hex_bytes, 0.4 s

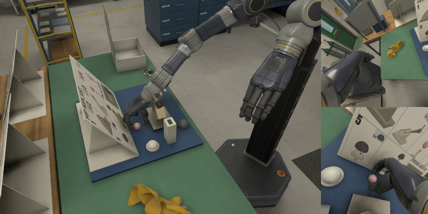R -120 750 715, 0 100 -1, -98 0 -20, 39, tips 15 20 124, 24 74 125, 7 73 125, -10 40 66, -21 39 60. L 240 432 480, 0 100 0, 68 0 73, 96, tips 15 12 123, 21 -106 124, 4 -106 125, -13 -107 122, -28 -104 102. Base. Camera 797, -2 67 74, 100 3 0

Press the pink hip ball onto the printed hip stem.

7FB7F98AE8037FA7F5B458028358018007C58007FA80E8018008008008008008007F77FA803800800800000800800800800800800800800800800800800800800800800800800
